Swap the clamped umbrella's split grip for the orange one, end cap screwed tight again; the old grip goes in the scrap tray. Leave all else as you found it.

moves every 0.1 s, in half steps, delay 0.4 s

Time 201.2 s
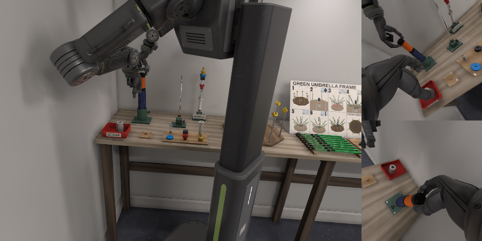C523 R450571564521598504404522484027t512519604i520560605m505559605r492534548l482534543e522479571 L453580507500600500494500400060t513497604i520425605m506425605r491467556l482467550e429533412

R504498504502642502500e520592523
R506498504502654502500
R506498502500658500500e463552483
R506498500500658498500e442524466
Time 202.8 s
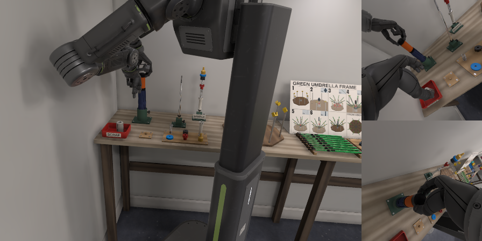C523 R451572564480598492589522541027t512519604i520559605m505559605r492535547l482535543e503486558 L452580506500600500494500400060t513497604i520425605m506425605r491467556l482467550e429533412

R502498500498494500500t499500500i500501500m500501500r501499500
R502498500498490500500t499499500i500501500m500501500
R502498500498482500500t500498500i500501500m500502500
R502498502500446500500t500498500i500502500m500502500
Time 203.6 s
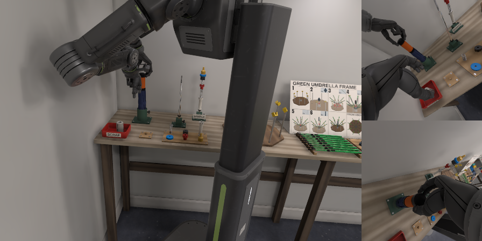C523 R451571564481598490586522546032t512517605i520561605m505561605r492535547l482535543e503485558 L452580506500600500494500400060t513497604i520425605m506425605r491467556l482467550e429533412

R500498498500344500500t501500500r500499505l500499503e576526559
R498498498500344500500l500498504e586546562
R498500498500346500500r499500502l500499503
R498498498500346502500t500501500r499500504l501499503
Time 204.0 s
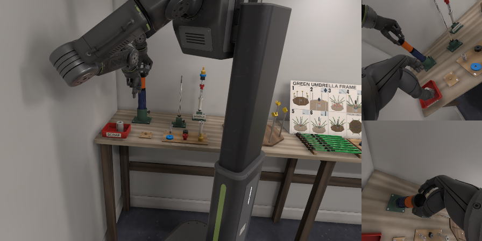C523 R450571564493598480532522592038t512513605i520565605m505565605r492535548l482535544e507480561 L452580506500600500494500400060t513497604i520425605m506425605r491467556l482467550e429533412

R500498496500346502500r500500502
R502498496500350502500r500500502e546514521
R502498496500354502500r500500501l500500501
R502500498498358502500
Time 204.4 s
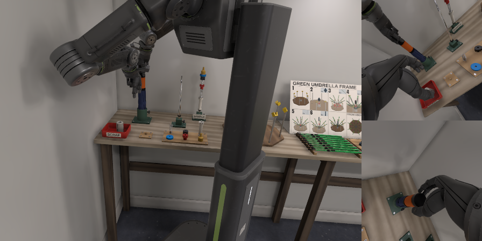C523 R450571564512597482448522582038t512513605i520565605m505565605r492534552l482533548e519484570 L453580507500600500494500400060t513497604i520425605m506425605r491467556l482467550e429533412

R500498498498358502500r500500501
R500500496498356500500
R502498494498352502500
R503498492498346502500
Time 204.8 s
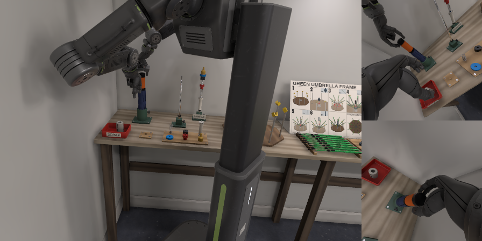C523 R451571563523597498403523513038t512514605i520565605m505565605r492534555l482533550e527486574 L453580506500600500494500400060t513497604i520425605m506425605r491467556l482467550e429533412

R506498494498344502500e440536468
R508498495498342500500
R508498495500342500500e412496452
R506498496500342500500e404472442
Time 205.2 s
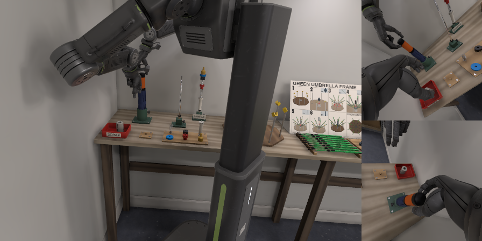C523 R450571564518597515425523438038t512514605i520565605m505565605r492534555l482533550e528494574 L453580507500600500494500400060t513497604i520425605m506425605r491467556l482467550e429533412

R506498500502344500500e406454438
R504496502502344500500e407442430
R504494506502344500500e419442431
R504494506502370500500
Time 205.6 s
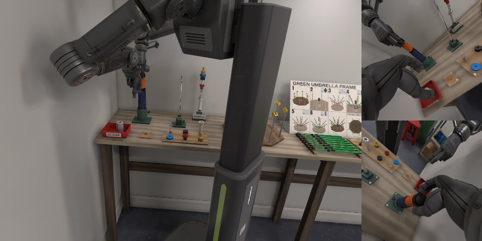C523 R451572564499598521503521402038t512514605i520565605m505565605r492534555l482533550e518499568 L453580507500600500494500400060t513497604i520425605m506425605r491467556l482467550e429533412

R504494506502418498500
hold
hold
R504500502502498500500
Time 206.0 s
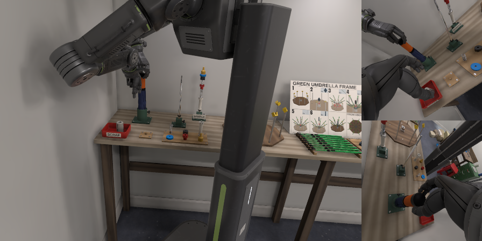C523 R450572563482598512577522441038t512514605i520565605m505565605r492534555l482533550e504490559 L452580506500600500494500400060t513497604i520425605m506425605r491467556l482467550e429534412

hold
hold
R504498500500502500500t500503500i500497500m500497500
R504498500500504500500t500505500i500495500m500495500
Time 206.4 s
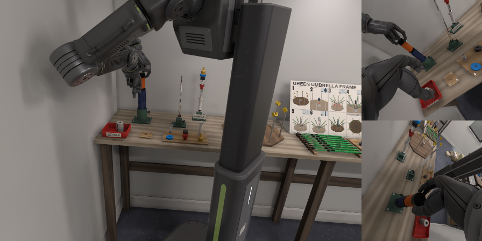C523 R451571564480598508590521462038t512514605i520565605m505565605r492534555l482533550e500488555 L452580506500600500494500400060t513497604i520425605m506425605r491467556l482467550e429533412

R504498500500506500500t500505500i500495500
R504498498500508502500t500505500i500495500m500495500
R504498498500510502500t500501500i500499500m501500500e496498498
R504498498500520500500t501508498i499497499m500497499r500500499l500500499
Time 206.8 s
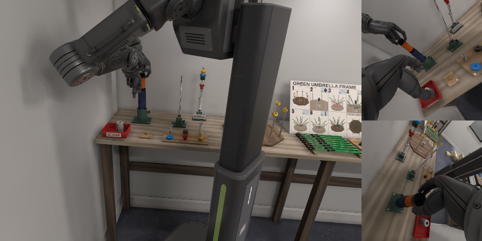C523 R451571564480598508590521462035t512515605i520563605m505563605r492534555l482533550e500487555 L452580506500600500494500400060t513497604i520425605m506425605r491467556l482467550e429533412

R502500498500560500500t501515497i499494499m500494498r500500497l500500498e511520511
R500500496500604500500t502519495i499492498m499492497l501500498e530534530
R500500496500636500500i499492498l501500498
R500498496500650500500t502519495i499491498m500491498r500500498l501501498
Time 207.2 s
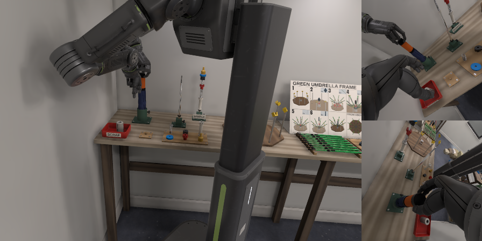C523 R451571564480598509588522457031t512517605i520560606m506561605r492534555l482533550e501487556 L452580506500600500494500400060t513497604i520425605m506425605r491467556l482467550e429533412

R500498496500654500500r500500498e568512553
R498498498500656502500r500500498l500500498
R498498500500656502500e576496551
R498498502500656502500t503519495m499491497r500500498l500500498
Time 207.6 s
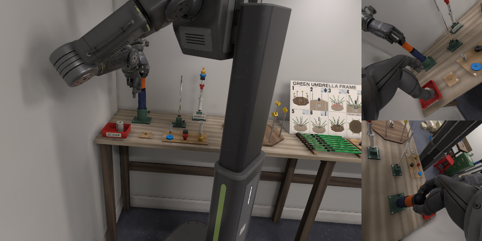C523 R451572564489598519551522417027t512519604i520559605m505560605r492534553l483533548e505490559 L452580507500600500494500400060t513497604i520425605m506425605r491467556l482467550e429534412

R498498502500656502500e558474530
R498498504500654502500e540464521
R498498502500642504500t504518495i498491498r500501498l500501499
R500498504500630504500
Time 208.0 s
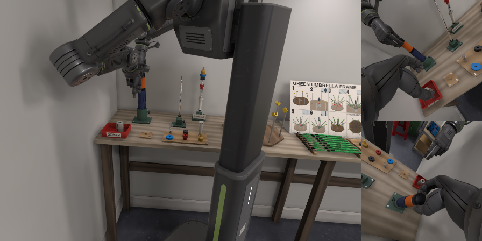C523 R451571564508597521467523408027t511519604i521559605m506560605r492534550l482533546e516490568 L452580506500600500494500400060t513497604i520425605m506425605r491467556l482467550e429533412

R502498504500620502500e468424474
R502498502498616500500e475454480
R502500502500616500500t501518495r499501499l500501499e496502498
R504500502500624502500e515548515
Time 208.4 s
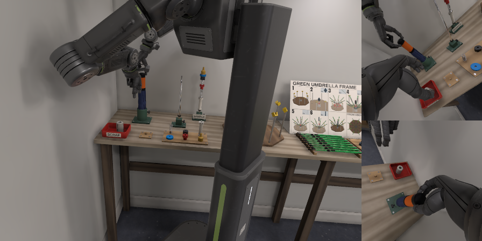C523 R450572564521597508409523466027t513519605i520559605m505559605r492534548l482534544e524484572 L453580506500600500494500400060t513497604i520425605m506425605r491467556l482467550e429533412

R504498504502638502500e515576517
R506498504502650502500
R506498504500656500500
R506498502500650500500e452524473
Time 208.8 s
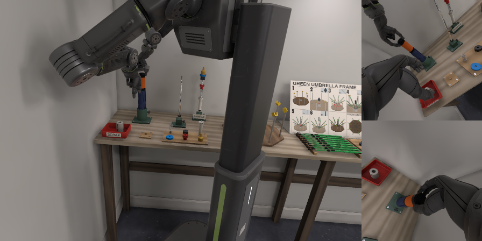C523 R450572564522597493407523529027t513519604i520559605m505559605r492535547l482535543e520475570 L452580506500600500494500400060t513497604i520425605m506425605r491467556l482467550e429533412

R506498502500640500500e446512468
R506498500502626500500e439494460
R508498499500618498500e441486458
R508498497500610500500e441482456
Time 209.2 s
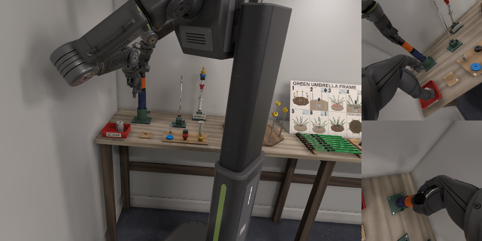C523 R450572564509598480460522589027t513519605i520559605m505559605r491535547l482535543e521485571 L453580506500600500494500400060t513497604i520425605m506425605r491467556l482467550e429533412

R508498497500604500500e453488461
R506498498500594500500e462504469
R508498497500584500500
R506498498500564500500t507519495r500501500
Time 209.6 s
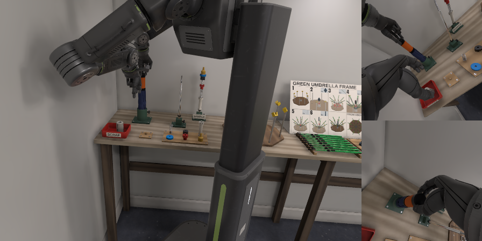C523 R451572564493598479530522593027t512519604i520559605m505559605r491535547l482535543e512485565 L452580506500600500494500400060t513497604i520425605m506425605r491467556l482467550e429533412

R506498498
R506498498498516500500
hold
Rt510519495
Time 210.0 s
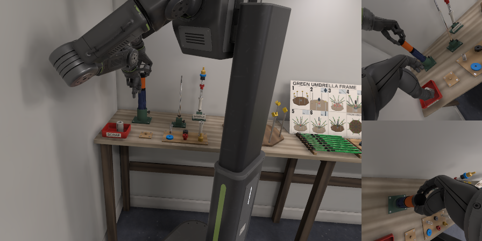C523 R451572564483598486573522565027t509519604i521558605m505560605r491535547l482535543e505484560 L452580506500600500494500400060t513497604i520425605m506425605r491467556l482467550e429533412

hold
Rt507513497i498494498m500493498
R504498498500498500500t502504500i499498500m500498500
R504498500500494500500t500499500i500501500m500501500
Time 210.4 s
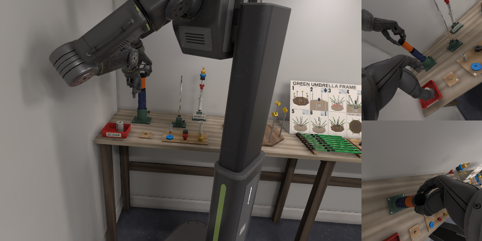C523 R451572564482598488580522556027t509519604i521558605m505560605r491536547l482535543e505486559 L452580506500600500494500400060t513497604i520425605m506425605r491467556l482467550e429533412

R502498500500490500500t500499500i500501500m500502500
R502498500500478500500t500499500i500502500m500502500
R500498500500446500500t500498500i500502500m500503500
R500498502500410500500t500496500i500504500m500504500e519478515
R500498502500386500500m500502500
R500498502500376500500t502498500i499503500r500500502l500500502e532474524
R500498498498374500500t503500500r500500503l500498504e544488533
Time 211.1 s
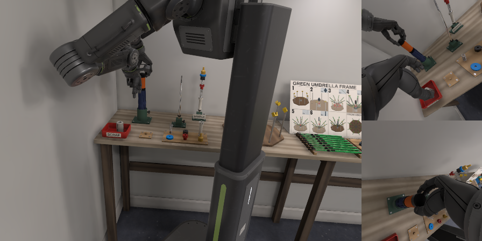C523 R451572564483598487577521561031t508517604i522560605m505561605r491536547l482535543e505486560 L453580506500600500494500400060t513497604i520425605m506425605r491467556l482467550e429533412

R498498498498374500500t503501500i499501500r500497504l501497504e557514542
R498498498500374500500t503501500r500498505l501498504e567532547
R498500500500374502500r500500503l500500502
R500500498500374502500t501500500r500501503l500500502
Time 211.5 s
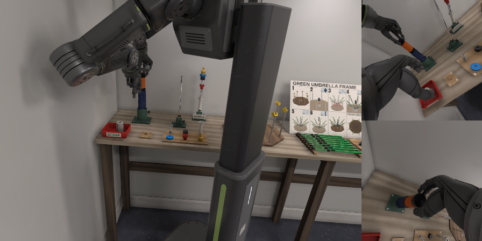C523 R451572564493598480532521592038t508513604i521564605m505564605r491536547l482535543e508482563 L452580506500600500494500400060t513497604i520425605m506425605r491467556l482467550e429533412

R500498498500382502500r500500502
R502498496500418502500
Rl501500501
R502498498500486500500r500500501
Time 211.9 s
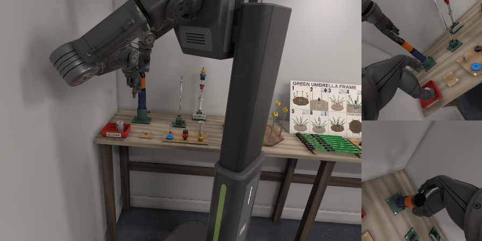C523 R450572564509598480462522590038t512514604i520565605m505564605r491534553l482533548e519484570 L452580506500600500494500400060t513497604i520425605m506425605r491467556l482467550e429533412

hold
R500498498500500500500
hold
hold
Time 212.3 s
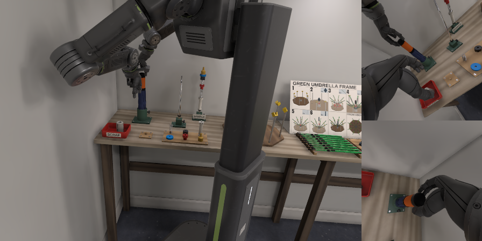C523 R451571564517598487421521558038t512514604i520565605m505564605r491534555l482533549e525484573 L453580506500600500494500400060t513497604i520425605m506425605r491467556l482467550e429533412

R502500500500502500500t500503500i500496500m500497500
R504500500500506500500t500505500i500495500m500495500
R504500498500508500500i500495500
R502500498500508500500t500501500i500495500m500495500
R502500498500510500500t500499500i499500500m500495500
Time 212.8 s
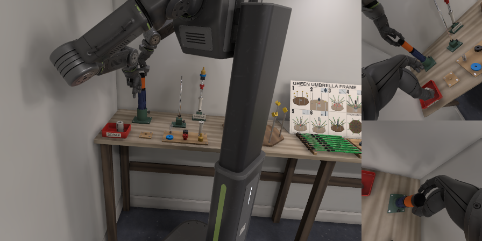C523 R450571564518598488421522557038t512514604i520565605m505564605r491534555l482533550e525484573 L452580506500600500494500400060t513497604i520425605m506425605r491467556l482467550e429533412

R502500498500514500500t501506499i499497499m500498499
R504498498500530500500t502515497i499494498m500496498r500500498l500500498
R504498498500548500500
R504498500500570500500m500495498r500500498l501500498
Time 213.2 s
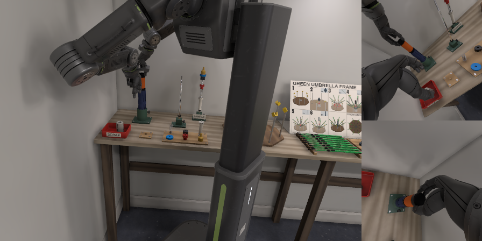C523 R450572564517598487423522560031t512517605i521560606m505560605r491534555l482533550e525485573 L453580506500600500494500400060t513497604i520425605m506425605r491467556l482467550e429533412

R504498502500584500500t503513497i499493499m500493498r500500498l501500498
R504498502500592500500t505514497i499492499m500492498r500500498e467514484
R504498500500588500500t508516496m499491497r500500498l500500498
R504498498502562500500t511517496i498492498r500500498l500500498
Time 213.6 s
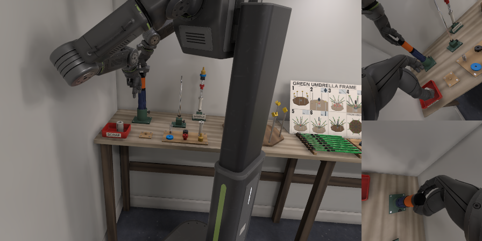C523 R450572564515598484432522570028t511519604i520560605m505559605r492534554l482533549e524485572 L453580507500600500494500400060t513497604i520425605m506425605r491467556l482467550e429533412

R500498496502534500500t513517496i497491498m499494498r500500498
R498498496t514517496r500500498l500500498
hold
Rt515517496i498490498r500501498l500501499
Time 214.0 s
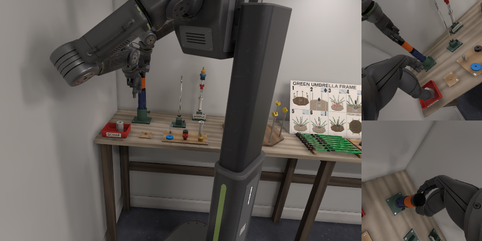C523 R451572564506598479473522594026t505520603i521559605m505557604r492534552l483533547e519488570 L453580507500600500494500400060t513497604i520425605m506425605r491467556l482467550e429533412

hold
Rt506509499i499495499m500498500r500500499
R496496496t498501500i500500499m501500500r500499501l500499500
R496494496t498500500i500501500m500501500
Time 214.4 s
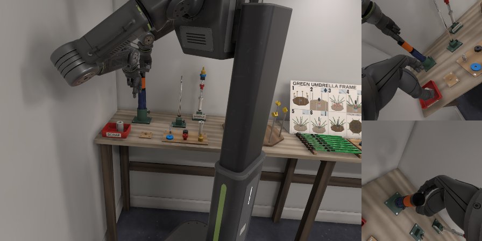C523 R451572564502598479488521597025t506520604i520559605m505556604r492534549l482533544e518488569 L453580507500600500494500400060t513497604i520425605m506425605r491467556l482467550e429533412

R498494496t499499500i500502500m500502500
R500486498t500499499i500502500
R502472498t501498500i500503500m500502500
R504450496500498500500t503491500i500508500m500509500r500500502l501500501e508466503
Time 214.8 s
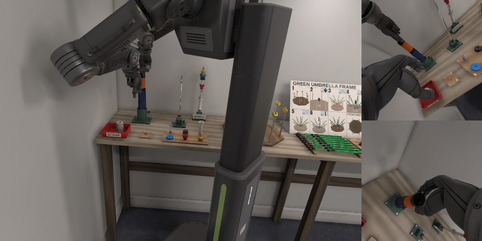C523 R451572564502598479488521597027t506518604i520559605m505557604r492534549l482533544e518488569 L453580507500600500494500400060t513497604i520425605m506425605r491467556l482467550e429533412

R509426487500496500500t505487501i500513500m500517500r500500503l500501503e508442501
R524418470500490500500t505484500i500516500m501520500r500499503l500500503e514426501
R542424443500482500500t504483500i500517500m501518500r500500502l500500503e524432504
R561442420500472498500t502485499i500514499m500513500r500500502l501499502e530440506
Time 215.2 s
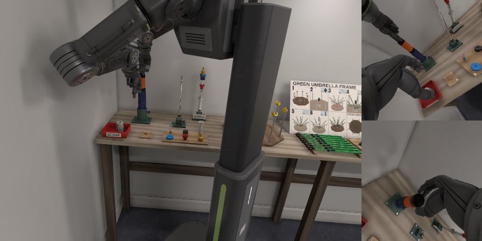C523 R450569564502598479488521597032t506517604i520562605m505561605r492534549l482533544e518487569 L452580506500600500494500400060t513497604i520425605m506425605r491467556l482467550e429533412

R571462401498466498500r500500502l500500501e522442498
R575476399498464498500t501496499l500500502e516448495
R573484401498466498500t501499500m500501500r500500501e510460493
R562490416500470498500r500501501e506478498
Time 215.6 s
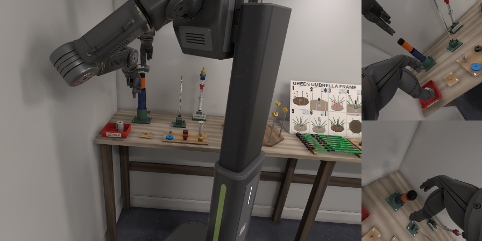C523 R454557558503598480481521596073t511497604i520583606m505583605r492533553l482533547e521477570 L452580506500600500494500400060t513497604i520425605m506425605r491467556l482467550e429533412

R550492434500478498500e502488498
R533496458500484498500e500494498
R518496477498492500500
hold
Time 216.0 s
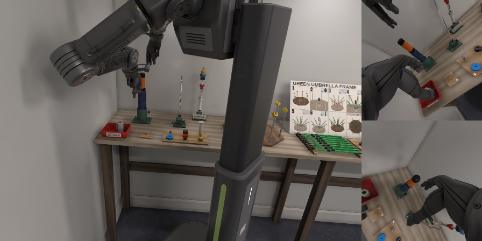C523 R466552542508598480463521590080t512491604i520588605m505588605r492533554l482532549e524468570 L453580506500600500494500400060t513497604i520425605m506425605r491467556l482467550e429533412

hold
R502500498
hold
hold
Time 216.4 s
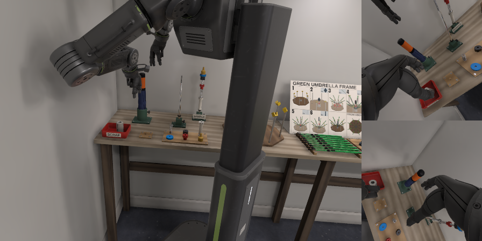C523 R471551535510598481455521587080t513491604i520588605m505588605r492534555l482532550e525466569 L453580506500600500494500400060t513497604i520425605m506425605r491467556l482467550e429534412

hold
hold
hold
hold
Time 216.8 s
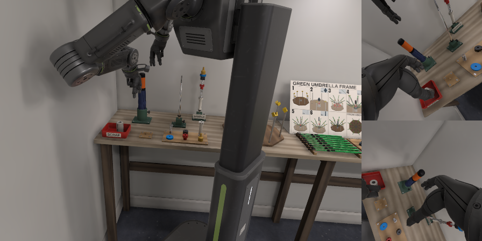C523 R471552535509598481455521587080t513491604i520588605m505588605r492534555l482532550e525466569 L452580506500600500494500400060t513497604i520425605m506425605r491467556l482467550e429534412

hold
hold
hold
hold
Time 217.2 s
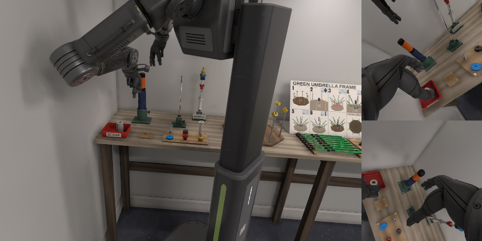C523 R471552535510598481455522587080t513491604i520588605m505588605r492534555l482532550e525466569 L452580506500600500494500400060t513497604i520425605m506425605r491467556l482467550e429534412

done
